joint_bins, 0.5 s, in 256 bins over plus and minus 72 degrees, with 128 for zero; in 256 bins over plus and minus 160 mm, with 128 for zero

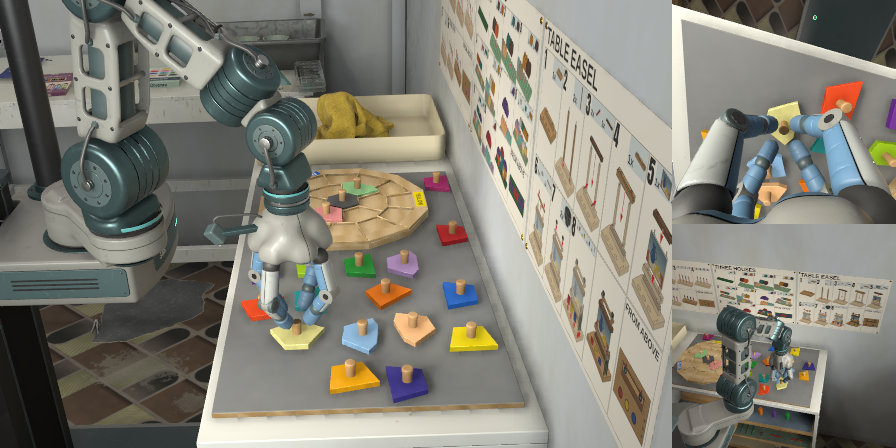R joints 52 -29 1 134 0 45 -83, 408 -237 59, 0 0 -100, 50 87 0, 27, tips 0 -23 157, 24 0 158, 0 23 157, -23 0 158. Torso joints 522. Base. Camera 490 -1137 655, -2 89 -46, 100 1 -3

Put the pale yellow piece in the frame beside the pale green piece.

128 128 133 129 128 122 128 14 128 136 129 119 128 128 128 121 128 135 128 128 128 128 128 128
